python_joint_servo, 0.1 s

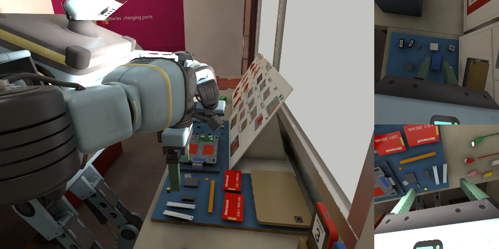R joints 124 48 -98 126 -84 86 -102, 389 -186 133, -1 0 -100, -1 -100 0, 110. L joints 102 48 -96 117 -120 112 -30, 440 326 45, 8 57 -82, 99 -13 0, 31. Torso joints 436. Base. Camera 491 -656 460, -16 90 -40, 99 15 -4
right.servo_j([2.159, 0.838, -1.712, 2.207, -1.471, 1.495, -1.778])
right.gripper.move(0.110)
left.servo_j([1.781, 0.845, -1.669, 2.038, -2.093, 1.952, -0.521])
left.gripper.move(0.031)
torso.move(0.436)
base.move(0.000, 0.000, 0.000)

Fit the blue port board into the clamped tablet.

left.servo_j([1.796, 0.835, -1.707, 2.024, -2.084, 1.927, -0.499])
